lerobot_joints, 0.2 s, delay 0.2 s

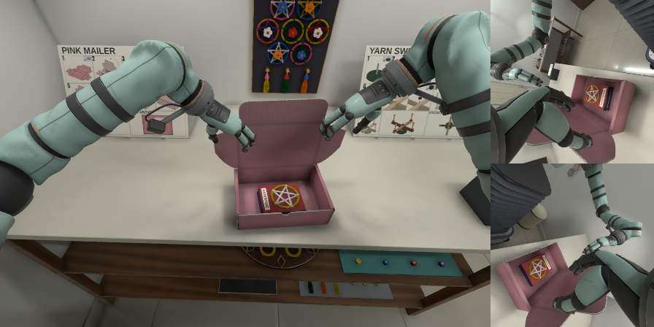R joints 66 48 -14 86 138 -124 -23, 554 -203 1022, 26 7 -96, -26 97 0, 54, tips 13 7 105, 18 73 106, 4 74 105. L joints 81 42 -46 89 117 -87 -29, 560 32 988, 35 -4 -94, 27 96 6, 56, tips 13 -5 105, 18 -73 105, 4 -73 106. Torso joints 196. Base. Head 0 35. Camera 178 -1 1317, 70 0 -72, 0 -100 0
{"right_j1.pos": 65.7, "right_j2.pos": 48.0, "right_j3.pos": -13.9, "right_j4.pos": 86.3, "right_j5.pos": 137.5, "right_j6.pos": -123.7, "right_j7.pos": -23.2, "right_grip.pos": 67, "right_thumb_x.pos": 12.8, "right_thumb_y.pos": 6.7, "right_thumb_z.pos": 104.6, "right_index_x.pos": 17.6, "right_index_y.pos": 73.4, "right_index_z.pos": 105.6, "right_middle_x.pos": 3.6, "right_middle_y.pos": 73.9, "right_middle_z.pos": 105.4, "left_j1.pos": 80.7, "left_j2.pos": 42.0, "left_j3.pos": -45.7, "left_j4.pos": 89.2, "left_j5.pos": 117.0, "left_j6.pos": -87.2, "left_j7.pos": -28.6, "left_grip.pos": 69, "left_thumb_x.pos": 12.7, "left_thumb_y.pos": -4.9, "left_thumb_z.pos": 104.7, "left_index_x.pos": 17.9, "left_index_y.pos": -73.3, "left_index_z.pos": 105.2, "left_middle_x.pos": 3.9, "left_middle_y.pos": -73.3, "left_middle_z.pos": 105.6, "t1.pos": 196.4, "forward.pos": 0.0, "left.pos": 0.0, "turn_left.pos": 0.0, "pan.pos": 0.0, "tilt.pos": 35.2}

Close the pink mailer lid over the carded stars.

{"right_j1.pos": 74.4, "right_j2.pos": 41.3, "right_j3.pos": -16.5, "right_j4.pos": 64.5, "right_j5.pos": 139.0, "right_j6.pos": -134.5, "right_j7.pos": -43.0, "right_grip.pos": 70, "right_thumb_x.pos": 12.9, "right_thumb_y.pos": 4.9, "right_thumb_z.pos": 104.5, "right_index_x.pos": 17.8, "right_index_y.pos": 74.0, "right_index_z.pos": 105.6, "right_middle_x.pos": 3.6, "right_middle_y.pos": 73.7, "right_middle_z.pos": 105.3, "left_j1.pos": 88.7, "left_j2.pos": 32.4, "left_j3.pos": -44.6, "left_j4.pos": 61.6, "left_j5.pos": 129.5, "left_j6.pos": -101.2, "left_j7.pos": -51.3, "left_grip.pos": 69, "left_thumb_x.pos": 12.7, "left_thumb_y.pos": -5.5, "left_thumb_z.pos": 104.6, "left_index_x.pos": 17.9, "left_index_y.pos": -73.5, "left_index_z.pos": 105.1, "left_middle_x.pos": 3.9, "left_middle_y.pos": -73.5, "left_middle_z.pos": 105.6, "t1.pos": 196.4, "forward.pos": 0.0, "left.pos": 0.0, "turn_left.pos": 0.0, "pan.pos": 0.0, "tilt.pos": 35.2}
